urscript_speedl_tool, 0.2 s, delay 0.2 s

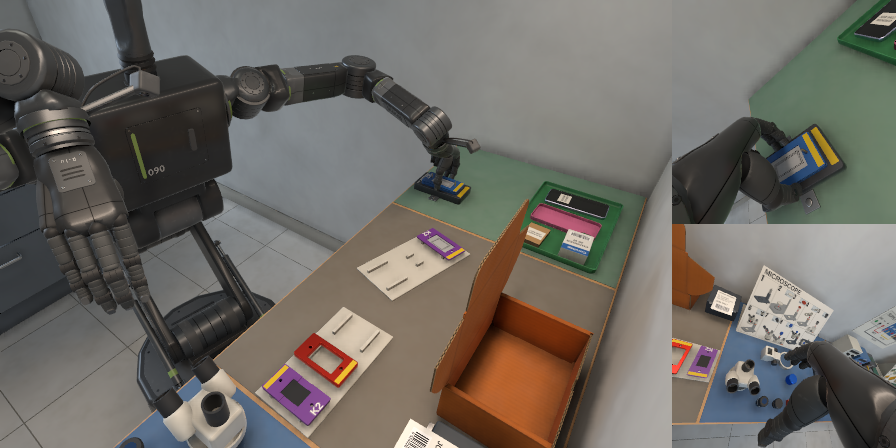R -251 334 364, 0 100 0, 51 0 -86, 96, tips 15 -12 123, 21 106 124, 4 106 125, -13 107 122, -28 104 102. L 288 621 996, -3 100 1, -61 -1 -80, 54, tips 15 -13 124, 24 -82 125, 6 -82 125, -10 -43 56, -22 -42 50. Base. Camera 1438, -1 61 79, 100 2 0

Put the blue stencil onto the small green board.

speedl(in_tool([0.000, 0.000, 0.000, 0.00, 0.00, 0.00]), a=5) # right
rq_move(0) # right
set_thumb([0.000, 0.000, 0.000]) # right
set_index([0.000, 0.000, 0.000]) # right
set_middle([0.000, 0.000, 0.000]) # right
set_ring([0.000, 0.000, 0.000]) # right
set_little([0.000, 0.000, 0.000]) # right
speedl(in_tool([0.000, 0.000, 0.000, 0.00, 0.00, 0.00]), a=5) # left
rq_move(84) # left
set_thumb([0.000, 0.019, 0.000]) # left
set_index([0.000, -0.016, 0.000]) # left
set_middle([0.000, -0.013, 0.000]) # left
set_ring([0.001, 0.004, 0.010]) # left
set_little([0.001, 0.010, 0.010]) # left
set_base([0.000, 0.000, 0.00])
